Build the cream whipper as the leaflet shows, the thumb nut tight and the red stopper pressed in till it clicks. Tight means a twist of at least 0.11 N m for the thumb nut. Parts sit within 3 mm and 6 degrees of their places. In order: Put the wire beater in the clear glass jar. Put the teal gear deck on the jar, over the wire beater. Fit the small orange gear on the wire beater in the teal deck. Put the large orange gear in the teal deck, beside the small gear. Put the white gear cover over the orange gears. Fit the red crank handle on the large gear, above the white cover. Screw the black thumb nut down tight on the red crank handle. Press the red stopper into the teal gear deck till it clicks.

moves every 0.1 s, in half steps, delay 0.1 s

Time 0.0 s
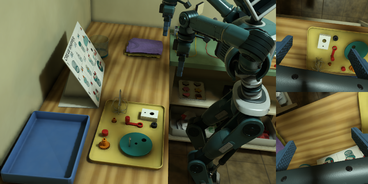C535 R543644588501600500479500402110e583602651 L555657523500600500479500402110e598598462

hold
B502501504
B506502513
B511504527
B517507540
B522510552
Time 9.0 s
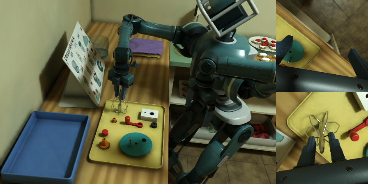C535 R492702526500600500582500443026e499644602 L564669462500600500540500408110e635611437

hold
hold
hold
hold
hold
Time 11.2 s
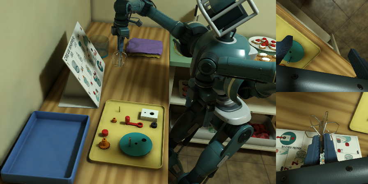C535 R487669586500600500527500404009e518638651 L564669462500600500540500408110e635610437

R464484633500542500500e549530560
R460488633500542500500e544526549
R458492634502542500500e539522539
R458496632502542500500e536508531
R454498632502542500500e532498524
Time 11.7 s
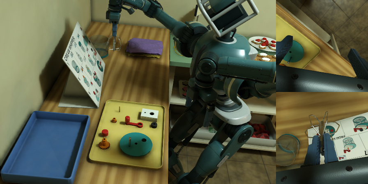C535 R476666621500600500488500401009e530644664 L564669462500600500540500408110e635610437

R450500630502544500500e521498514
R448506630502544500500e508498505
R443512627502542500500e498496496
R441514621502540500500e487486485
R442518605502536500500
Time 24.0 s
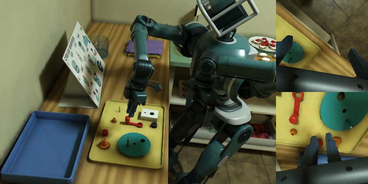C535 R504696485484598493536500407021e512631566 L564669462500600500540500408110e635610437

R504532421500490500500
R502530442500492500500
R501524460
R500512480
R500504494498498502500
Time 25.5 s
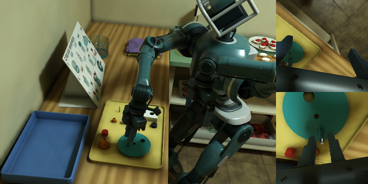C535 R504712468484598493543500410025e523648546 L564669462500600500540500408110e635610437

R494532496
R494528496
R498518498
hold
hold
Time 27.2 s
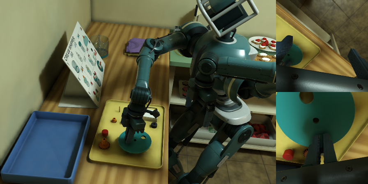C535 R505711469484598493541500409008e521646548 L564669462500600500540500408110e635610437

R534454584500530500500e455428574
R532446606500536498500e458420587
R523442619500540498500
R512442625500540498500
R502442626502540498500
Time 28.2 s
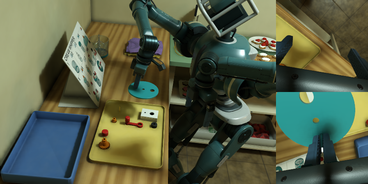C535 R508682532483598504472499404008e510616604 L564669462500600500540500408110e635611437

R470456631502542500500e519494623
R468458629500542498500e527504620
R464462629500540498500e531516616
R462464629502540500500e534522610
R460468631502542500500e538530599
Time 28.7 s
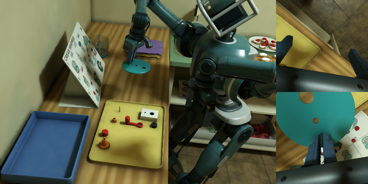C535 R500672563486599509442499418008e515617630 L564669462500600500540500408110e635610437

R458472630502542500500e539538591
R454478630502540500500e538544581
R452482630502540500500e535548572
R450486630502542500500e533550562
R448490630502542500500e530548550
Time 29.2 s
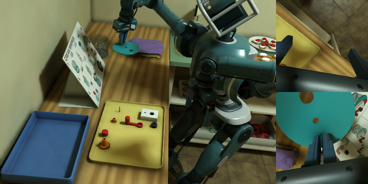C535 R487666601491598515414500449008e527630657 L564669462500600500540500408110e635610437

R446498628502542500500e523546538
R443504627502540500500e520538531
R441512627502540500500e514532521
R441518625502540500500e509524513
R439528621502542500500e502516506
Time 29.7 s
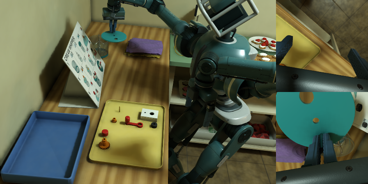C535 R472668634497598518401500484008e532640664 L564669462500600500540500408110e635611437

R439536615502540500500e494508498
R446538602502534500500e487504493
R454536584502530500500e487498489
R468534557502520500500e491498491
R482530531500510502500
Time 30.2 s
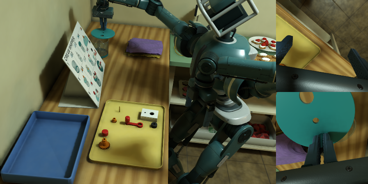C535 R459676657503598518401501512008e530641663 L564669462500600500540500408110e635610437

R491518515500504502500
hold
hold
hold
R492502525
R486506549
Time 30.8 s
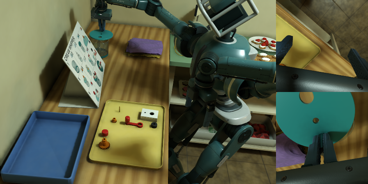C535 R458679660503598518401500515008e529641662 L564669462500600500540500408110e635610437

R481508562
R481506562
R484508549502500500500
R489514535
R493518517
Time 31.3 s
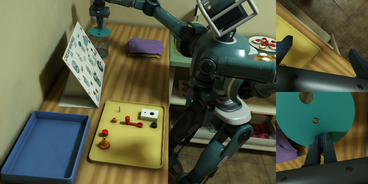C535 R453681674503598518401500515008e526641660 L564669462500600500540500408110e635610437

R498524504
R500532500
R500540500e503522508
R500542500e501524508
R502538500e503520508
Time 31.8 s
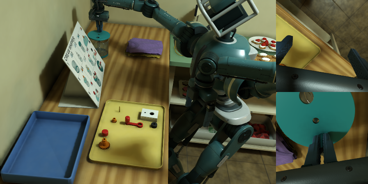C535 R452689676503598519401500515008e525644660 L564669462500600500540500408110e635610437

R500522500
hold
hold
hold
hold
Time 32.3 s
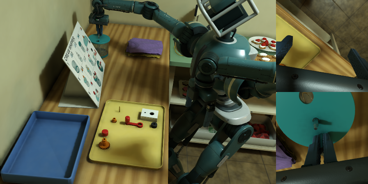C535 R452694676503598519401500515008e526646661 L564669462500600500540500408110e635610437

hold
hold
R502504500500500500511
hold
hold
hold
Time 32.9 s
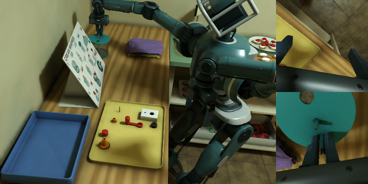C535 R452695676503598518401500515017e526646661 L564669462500600500540500408110e635610437

hold
hold
R498478500
R500456500
R500440498
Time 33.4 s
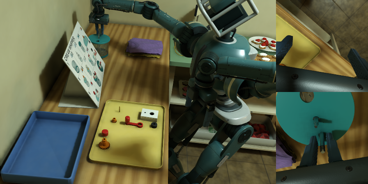C535 R452692676503598518401500515019e526646661 L564669462500600500540500408110e635610437

R502438494
R506450467498498500500
R513470433498496500503
R521482402498496500500
R525486380496494500504
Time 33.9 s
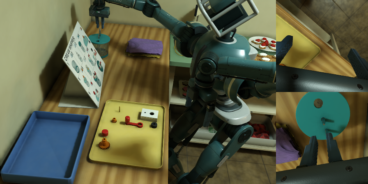C535 R455679663502598517401500513022e527643661 L564669462500600500540500408110e635610437

R526492368494492500500
R528500364494492500500e493488492
R528506364496494498500
R528508364494494498503
R528512362494492498500
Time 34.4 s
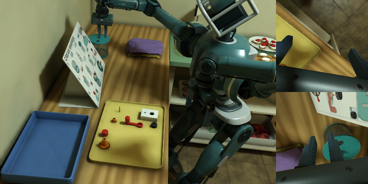C535 R462679627501599514400500506026e525640659 L564669462500600500540500408110e635610437

R528514362494492500500
R528518362494492500500e466474454
R528520362494492498504e464470447
R528522362494492498500e461474439
R528526362494492498500e459480429
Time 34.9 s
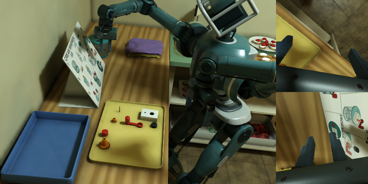C535 R470683590500599510400500498030e515634646 L564669462500600500540500408110e635610437

R528528364494492500500e460484423
R528528364494492500500e461486415
R528530364494494498500e463492409
R526534366494494498500e467498402
R526538366494492498500e472506398
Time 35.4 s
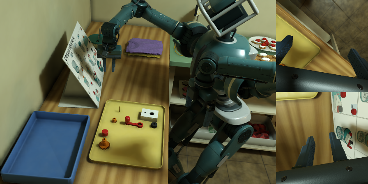C535 R477690558500600507400500492030e507631627 L564669462500600500540500408110e635610437

R528542368494492500500e478512393
R528546368494492500500e486516391
R524548372494492498500
R521550386494492498500
R519550404494494500500
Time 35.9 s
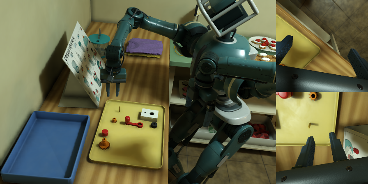C535 R484702523500600503401501485030e501634598 L564669462500600500540500408110e635610437

R515544429496496500500
R508532449
R504518474498498500500
R501506492
hold
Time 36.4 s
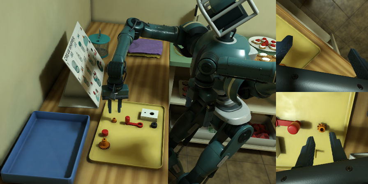C535 R487710509500600501402500482030e502641582 L564669462500600500540500408110e635610437

hold
R500514498498480500500
R500528496498460502500
R500536496500452502500
R502536498500454500500
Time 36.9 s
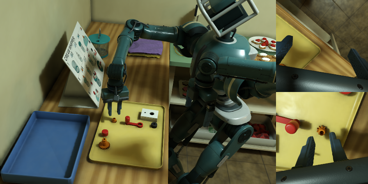C535 R487714509500600499407499463030e502643582 L564669462500600500540500408110e635610437

R500536498500472500500
R500532500500490500471
R500520500
hold
hold
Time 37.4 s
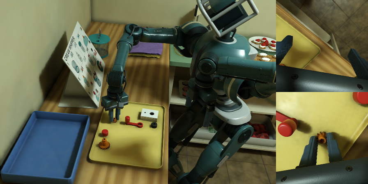C535 R487721508500600499415500447015e501648581 L564669462500600500540500408110e635610437

hold
hold
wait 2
R500476500
R500452504
R506444524
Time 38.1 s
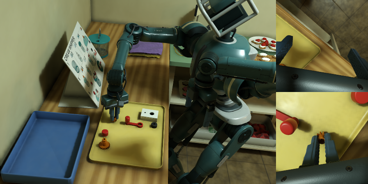C535 R487718508500600499415499448012e501647581 L564669462500600500540500408110e635610437

R510450549500498500500
R508446578500496500500e494458581
R505442596500494500500e499456598
R498442608502494498500e504466608
R491446615502494498500e510476612
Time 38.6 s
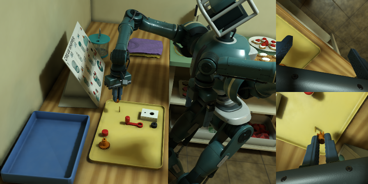C535 R489701530499600499417499444012e501635604 L564669462500600500540500408110e635610437

R485452617502492500500e519484613
R481458620502492500500e526492610
R477460622502494498500
R475464622502494498500
R473468622502494500500
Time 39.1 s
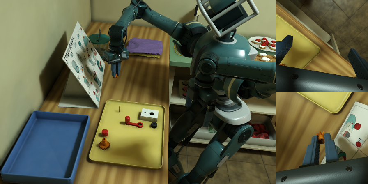C535 R483689562500600499421499439012e508634634 L564669462500600500540500408110e635611437

R469470623502494500500
R467472623502494500500e546518579
R465476623502494500500e545520569
R465480623502494500500e545522561
R465482623502494500500
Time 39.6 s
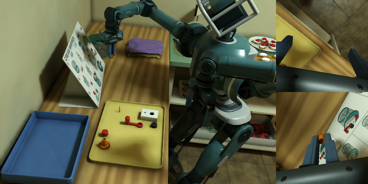C535 R476683592500600499424499435012e518639651 L564669462500600500540500408110e635610437

R463484623502494500500
R461488623502494500500
R461492623502494500500
R461494623500494500500
R461498623500494500500
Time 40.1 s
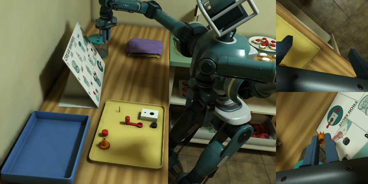C535 R465679628500600498428499430012e528646663 L564669462500600500540500408110e635610437

R459504623502494500500
R459508621502494500500e500492498
R459510617502494500500
R464510603502494502500
R470516584504494502500
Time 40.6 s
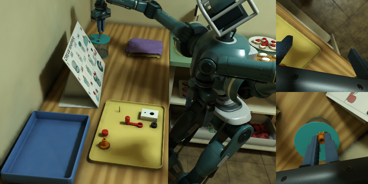C535 R455681659501600498433499426012e527645662 L564669462500600500540500408110e635610437

R478520556
R486522531502498500500
R493514513
hold
hold
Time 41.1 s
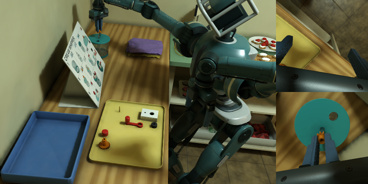C535 R452685668501600499434500425012e525645660 L564669462500600500540500408110e635610437

R500500500
hold
R500506500
R500514498
R500520498
R500522500
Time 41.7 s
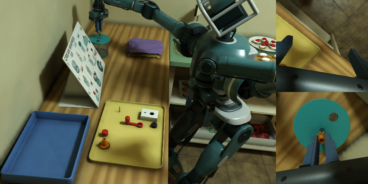C535 R451687667501600499434500425012e525646661 L564669462500600500540500408110e635610437

R500522500
R500522500
R500522500
R500522500
R500518500
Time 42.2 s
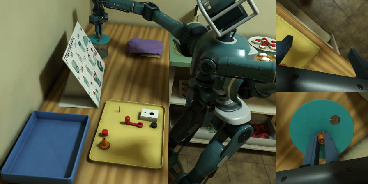C535 R452693667501600499434500425012e526648662 L564669462500600500540500408110e635610437

hold
hold
R500502500500500500513
hold
hold
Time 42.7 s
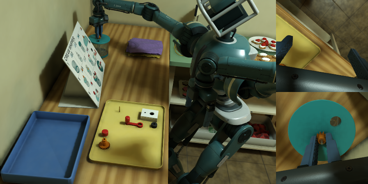C535 R451694667500600499434500425025e526649662 L564669462500600500540500408110e635610437

hold
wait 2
R500472500
R502448496500498500500
R512454467502492502500
R523474436502486504500
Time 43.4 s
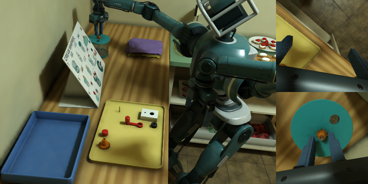C535 R452689667500600499434500425025e526647661 L564669462500600500540500408110e635610437

R533486409502480504500
R538488389502476504503
R539490377504474506500
R536494371502472506500e502492500
R534498369500472506500
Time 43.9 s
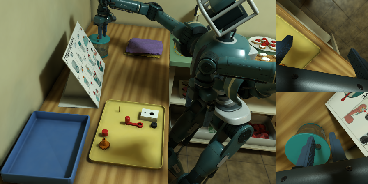C535 R461684639495600503452500412028e531649666 L564669462500600500540500408110e635610437

R534500367500472506500
R532506367502472506500
R530508367500472506503
R528510366500472506500e458468455
R526512366500472506500e451464441
